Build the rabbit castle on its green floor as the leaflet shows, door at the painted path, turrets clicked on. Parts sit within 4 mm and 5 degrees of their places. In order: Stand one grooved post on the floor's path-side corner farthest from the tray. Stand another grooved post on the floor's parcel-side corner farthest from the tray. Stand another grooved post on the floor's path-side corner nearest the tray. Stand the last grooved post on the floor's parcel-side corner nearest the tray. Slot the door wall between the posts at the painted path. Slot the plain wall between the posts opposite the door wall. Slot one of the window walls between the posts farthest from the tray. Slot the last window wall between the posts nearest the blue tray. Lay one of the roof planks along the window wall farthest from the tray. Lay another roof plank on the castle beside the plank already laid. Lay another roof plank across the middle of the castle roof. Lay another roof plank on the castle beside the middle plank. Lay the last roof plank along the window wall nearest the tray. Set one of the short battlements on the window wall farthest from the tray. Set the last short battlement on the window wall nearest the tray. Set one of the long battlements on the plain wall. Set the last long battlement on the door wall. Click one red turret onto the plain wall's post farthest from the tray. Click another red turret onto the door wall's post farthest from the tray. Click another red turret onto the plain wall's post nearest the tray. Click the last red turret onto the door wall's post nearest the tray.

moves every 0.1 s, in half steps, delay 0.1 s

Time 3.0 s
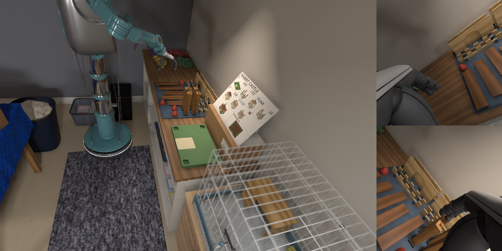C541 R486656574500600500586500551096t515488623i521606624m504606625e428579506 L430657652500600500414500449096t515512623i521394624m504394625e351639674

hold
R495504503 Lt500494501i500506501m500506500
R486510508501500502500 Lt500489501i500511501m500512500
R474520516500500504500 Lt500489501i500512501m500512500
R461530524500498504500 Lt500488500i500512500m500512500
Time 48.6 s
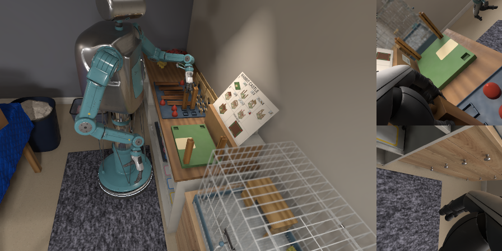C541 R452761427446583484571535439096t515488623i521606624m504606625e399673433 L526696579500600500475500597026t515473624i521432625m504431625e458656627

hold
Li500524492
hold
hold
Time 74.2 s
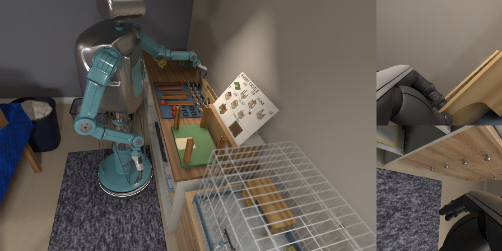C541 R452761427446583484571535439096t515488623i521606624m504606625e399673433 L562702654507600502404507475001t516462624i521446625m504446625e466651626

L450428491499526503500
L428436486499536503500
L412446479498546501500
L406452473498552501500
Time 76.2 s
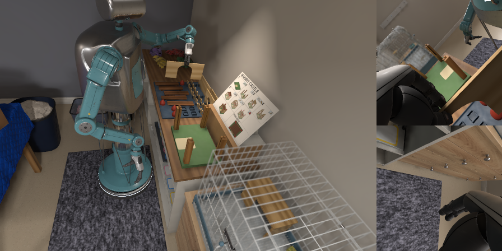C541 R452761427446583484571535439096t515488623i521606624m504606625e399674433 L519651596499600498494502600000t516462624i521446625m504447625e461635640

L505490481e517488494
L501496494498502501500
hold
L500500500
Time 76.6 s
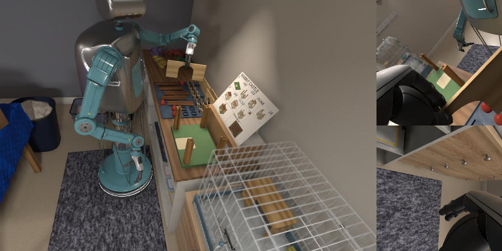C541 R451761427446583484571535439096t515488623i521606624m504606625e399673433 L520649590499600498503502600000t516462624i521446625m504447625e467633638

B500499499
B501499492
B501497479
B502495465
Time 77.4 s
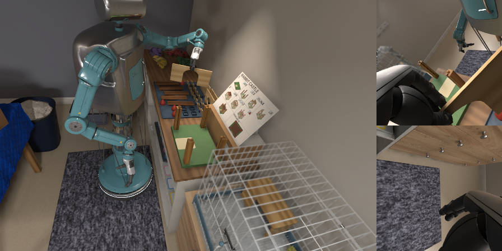C541 R438761420444583493562535429096t515488623i521606624m504606625e388673434 L530649571498600498518502598000t516462624i521446625m504447625e485634626

B503491430
B503491433
B503492439
L500500500499500498500 B503493449
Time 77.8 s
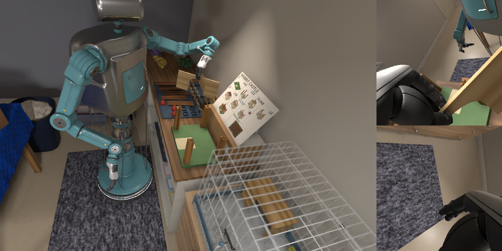C541 R418761414444583505545535418096t515488623i521606624m504606625e371673438 L540649541498600499538502592000t516462624i521446625m504447625e507634605

B502494460
B501496473
L498498501 B501499488
hold
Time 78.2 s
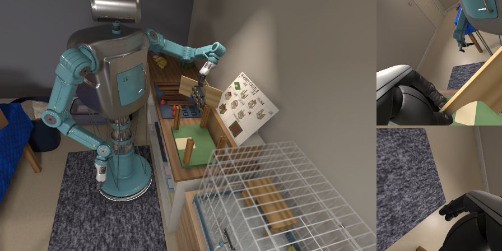C541 R405761411445583512534535413096t515488623i521606624m504606625e361673442 L542649522498600499550502587000t516462624i521446625m504447625e518634590

hold
hold
hold
hold
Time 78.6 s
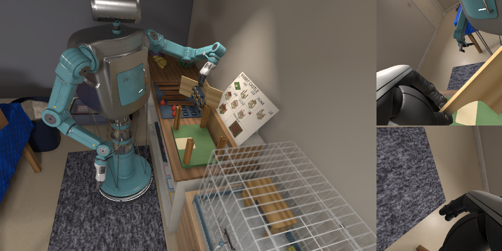C541 R405760412445583512534535413096t515488623i521606624m504606625e362673442 L543649522498600498550502586000t516462624i521446625m504447625e519634590

hold
L490500495500504500500
L478500488500510500500
L460502478498516501500
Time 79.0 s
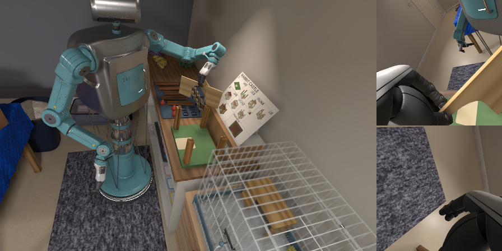C541 R405761412445583512534535413096t515488623i521606624m504606625e362673442 L542649522498600498551502586000t516462624i521446625m504447625e519634589

L447502467498524501500
L438504456499530503500e512502474
L436504446499534503500e518500461
L443504439499534503500e520508441
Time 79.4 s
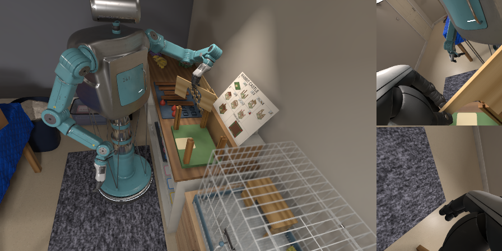C541 R405761412445583512534535413096t515488623i521606624m504606625e362673442 L531650515497600498565503576000t516462624i521446625m504447625e520635585

L453504435499536503500e522504432
L469504430499536503500e524494424
L482504424498536501500e524484417
L493504417498536501500e524470413
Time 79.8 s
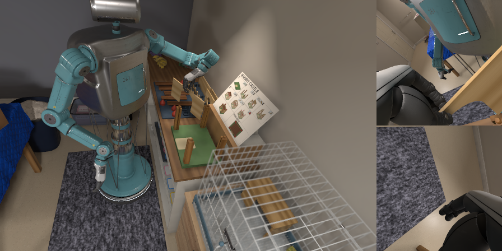C541 R405761412445583512534535413096t515488623i521606624m504606625e362673442 L521651501495600499583505556000t516462624i521446625m504447625e525635571

L502506416499534503500e519464406
L508508422499530503500e511468411
L511510434498524501500e505470424
L509510454497516499500e501478448
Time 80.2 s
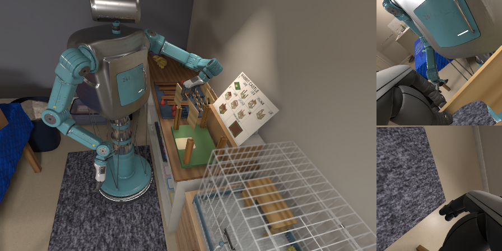C541 R405761412445583512534535413096t515488623i521606624m504606625e362673442 L521652483493600501594507533000t516462624i521446625m504447625e529629551

L507508472499510498500
L503504489
hold
L502500499
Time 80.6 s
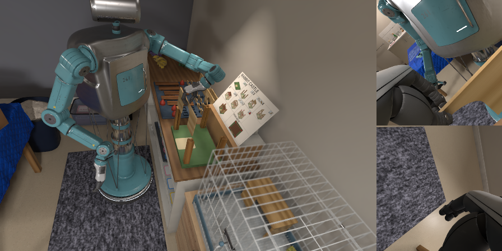C541 R405761412445583512534535413096t515488623i521606624m504606625e361673442 L522654477493600501597507525000t516462624i521446625m504447625e528626542

hold
L500500500
hold
L500500500500504500500
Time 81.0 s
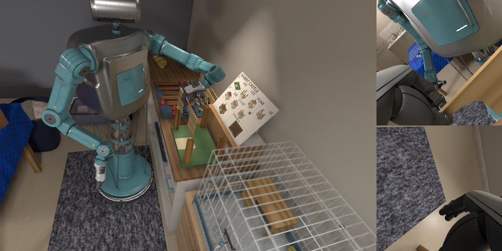C541 R405761412445583512534535413096t515488623i521606624m504606625e362673442 L522654476493600501597507525000t516462624i521446625m504447625e528626542

L500504500499508498500e502490496
L502510499498512497500e503486498
L502512499496512498500e502492499
L500512500e500500500
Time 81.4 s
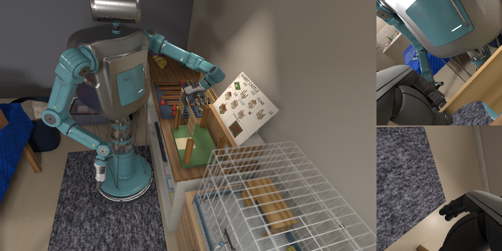C541 R405761412445583512534535413096t515488623i521606624m504606625e362673442 L522656476495600500598505519000t516462624i521446625m504447625e529624542

L500508500500502500500
L500506500
hold
hold
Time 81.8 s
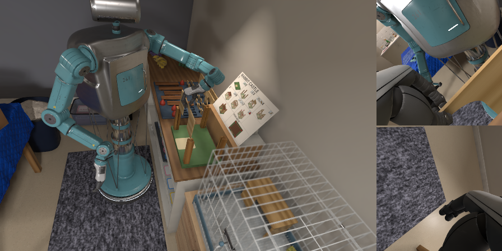C541 R405761412445583512534535413096t515488623i521606624m504606625e362673442 L522658476495600500598505517000t516462624i521446625m504447625e529624542

hold
hold
hold
L499498503
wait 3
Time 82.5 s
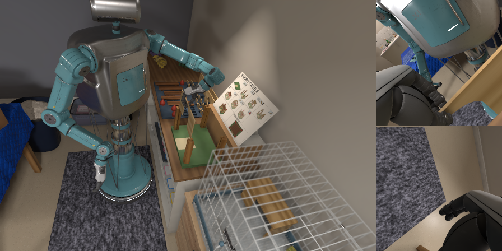C541 R405761412445583512534535413096t515488623i521606624m504606625e362673442 L522657476495600499598505517000t516462624i521446625m504447625e529624542

hold
L500502500
L500504500
L500508500500502500500
L499508498
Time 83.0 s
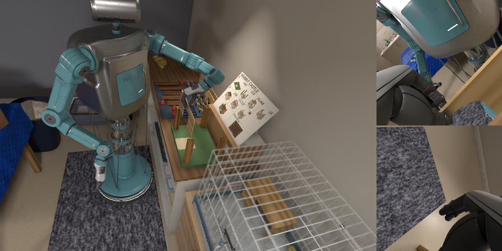C541 R405761412445583512534535413096t515488623i521606624m504606625e362673442 L522658476495600500598505517000t516462624i521446625m504447625e529625542

L500506496
L501502494
L501504497499500498500
L499506503496500498500
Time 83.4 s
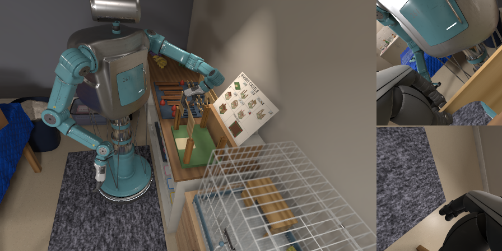C541 R405761412445583512534535413096t515488623i521606624m504606625e362673442 L522659476494600500599506516000t516462624i521446625m504447625e528625541

L499508506
L499508506
L499506503
hold
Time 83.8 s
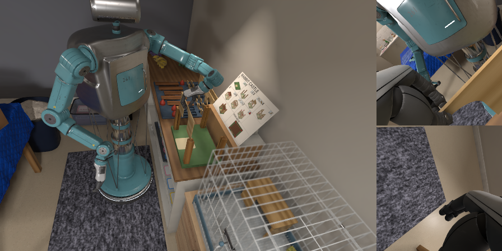C541 R405761412445583512534535413096t515488623i521606624m504606625e362673442 L522661476495600498599505516000t516462624i521446625m504447625e528626543

hold
hold
L500508500
L500522500
L500540500
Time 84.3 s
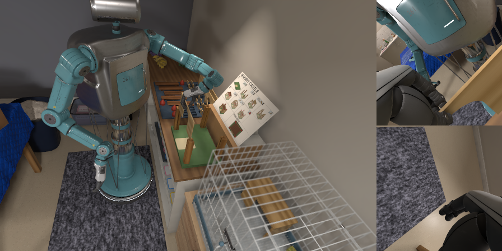C541 R405761412445583512534535413096t515488623i521606624m504606625e362673442 L522662477496600498599505516000t516462624i521446625m504447625e528627543

L500554500
L500562500
L500568500
L500570500
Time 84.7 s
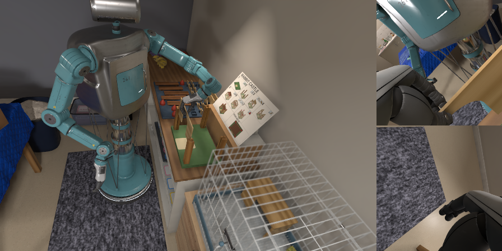C541 R405761412445583512534535413096t515488623i521606624m504606625e362673442 L522673477495600498599505516000t516462624i521446625m504447625e527632543

L500570500
L500572500e489522497
L500572500
L500568500
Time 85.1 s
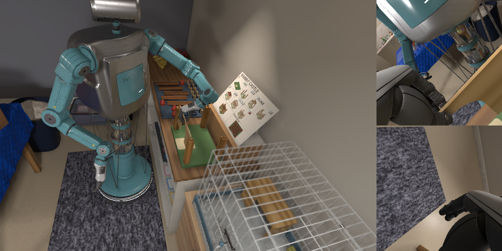C541 R405761412445583512534535413096t515488623i521606624m504606625e362673442 L522689477495600498599505516000t516462624i521446625m504447625e524638542

L500562500
L500552500
L500540500
L500524500
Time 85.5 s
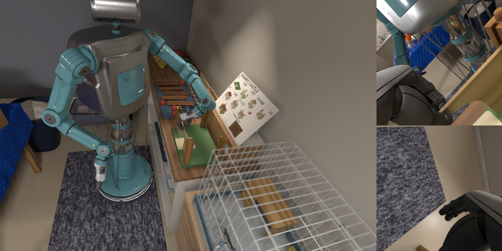C541 R405761412445583512534535413096t515488623i521606624m504606625e362673442 L522702477495600498599505516000t516462624i521446625m504447625e521643540

L500512500
L500504500
hold
L500500500
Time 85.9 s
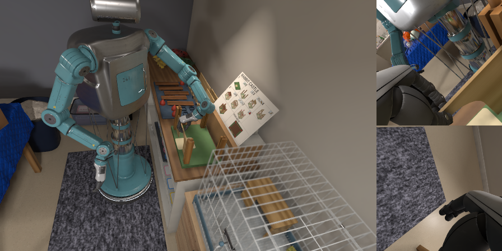C541 R405761412445583512534535413096t515488623i521606624m504606625e362673442 L522706477496600498599505516000t516462624i521446625m504447625e520644539

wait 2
Le491512501
Le485524498
Le479530496
Le477530493
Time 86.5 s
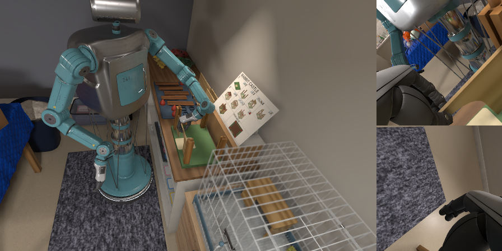C541 R405761412445583512534535413096t515488623i521606624m504606625e362673442 L522706477495600498599505516000t516462624i521446625m504447625e518646539

Le476528491
Le474526488
L500500500499500498500e473526486
Le478520488
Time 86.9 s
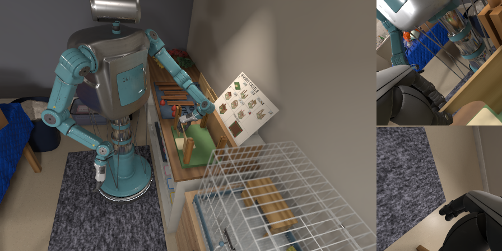C541 R405761412445583512534535413096t515488623i521606624m504606625e361674442 L522706477495600498599505516000t516462624i521446625m504447625e513653537

L500500500500500500500
hold
hold
hold
Lt501490497i500506498m500504498
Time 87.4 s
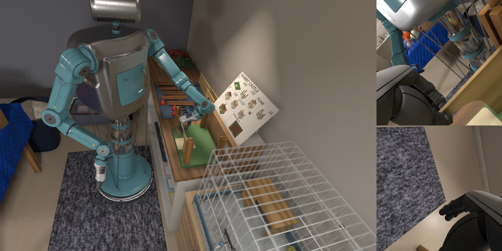C541 R405761412445583512534535413096t515488623i521606624m504606625e362673442 L522706477496600497599505516000t516462624i521446625m504447625e510655535

Lt500499500i500501500m500501500
Lt500501500i500499500m500499500
Lt500501500i500498500m500498500
Lt500502499i500498499m500497499
Lt500502500i500497500m500497500
Lt500508500i500492500m500491500
Lt499506500i500493500
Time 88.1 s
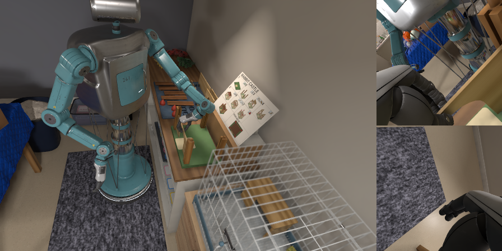C541 R405761412445583512534535413096t515488623i521606624m504606625e362673442 L522706477496600497599505516006t516465624i521443625m504444625e510655535

Li500495500
hold
hold
hold
L500494500
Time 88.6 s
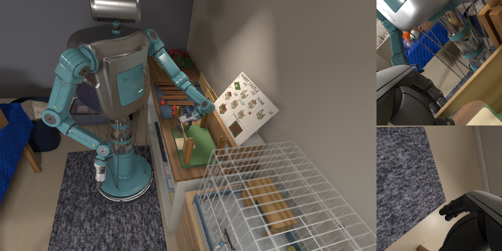C541 R405761412445583512534535413096t515488623i521606624m504606625e362673442 L522706477496600497599505516020t515470624i521436625m504436625e510655535

L500484500
L500466500e514488510
L500448500e525478518
L502438508500496500500e531472528
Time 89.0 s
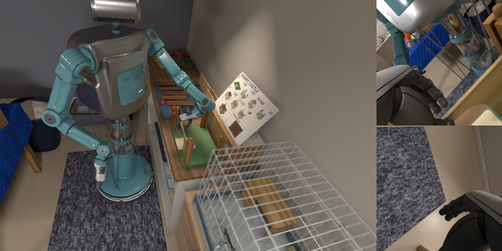C541 R405761412445583512534535413096t515488623i521606624m504606625e362673442 L522701477496600497599505516020t515470624i521436625m504436625e512654536

L505438520501490502500e527480540
L511448540501480502500
L517468562501468502500
L523488582498458501500
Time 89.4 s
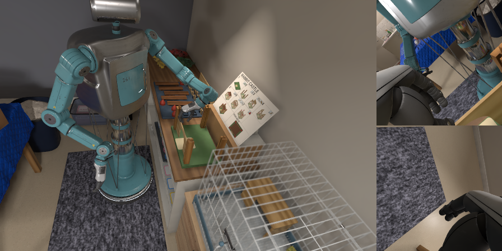C541 R405761412445583512534535413096t515488623i521606624m504606625e361674442 L524688483496600497596504527020t515470624i521436625m504436625e517650545

L526500595498450501500
L527506601501448502500
L528510603501446502500
L528510603501446502500
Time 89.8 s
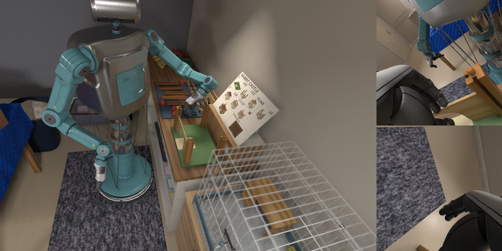C541 R405761412445583512534535413096t515488623i521606624m504606625e361674442 L530688503497600496580505560020t515470624i521436625m504436625e514653570

L528510603500448500500
L528510603498448501500
L528510603498448501500
L528510603501448502500
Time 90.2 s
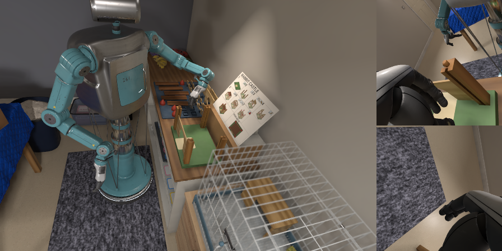C541 R405761412445583512534535413096t515488623i521606624m504606625e361674442 L536691525499600494550506586020t515470624i521436625m504436625e505650595

L528510603501446502500
L527510601500446500500
L527510601500448500500e438472555
L527510601501448502500e437490539
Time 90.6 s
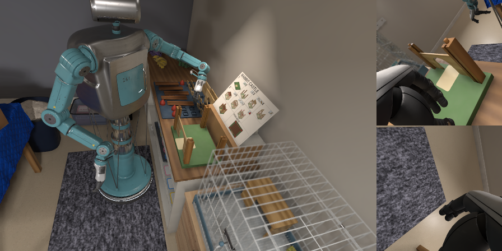C541 R405761412445583512534535413096t515488623i521606624m504606625e361673442 L542692547500600494512506599020t515470624i521436625m504436625e493640613

L528512603503446501500
L526512604502446499500
L526510604500446500500
L526512604501448502500
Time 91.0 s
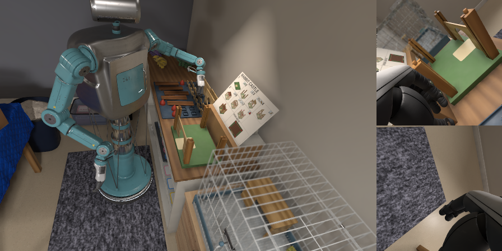C541 R405761412445583512534535413096t515488623i521606624m504606625e361673442 L549694569503600494472506596020t515470624i521436625m504436625e479640620

L526512604501448502500
L526512604500446500500
L526512604502446499500
L527512601503446501500e483498503
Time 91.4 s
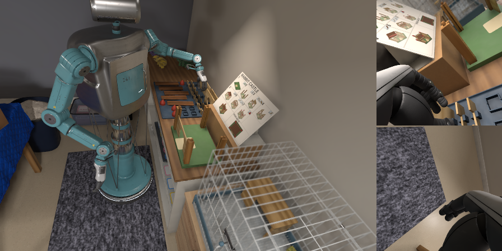C541 R405761412445583512534535413096t515488623i521606624m504606625e361673442 L555696592504600495437507577020t515470624i521436625m504436625e470642621

L527512601501446502500e490496504
L527510601500446500500e497498502
L527510601500446500500
L529512600502446499500
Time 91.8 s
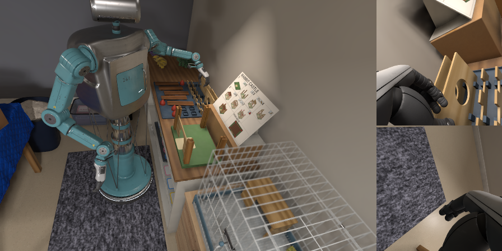C541 R405761412445583512534535413096t515488623i521606624m504606625e362673442 L561698614505600497412506547020t515470624i521436625m504436625e468642622

L529512600502446499500
L529512600500446500500
L529512600500448500500
L527512594503450501500
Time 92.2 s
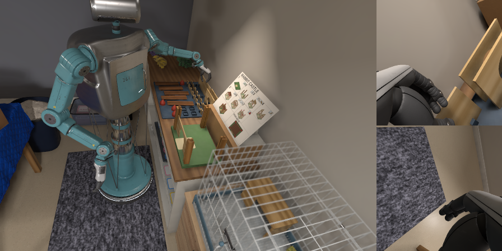C541 R405761412445583512534535413096t515488623i521606624m504606625e362673442 L567700636506600498401507508020t515470624i521436625m504436625e472641621

L524514584503454501500
L519512566502464499500
L513510544502476499500
L507508524501488502500
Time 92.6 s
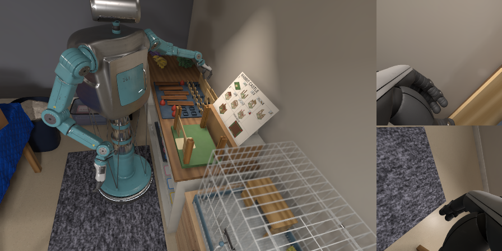C541 R405761412445583512534535413096t515488623i521606624m504606625e362673442 L571702652507600501403507478020t515470624i521436625m504436625e480640619

hold
hold
L499502498502500499500
hold
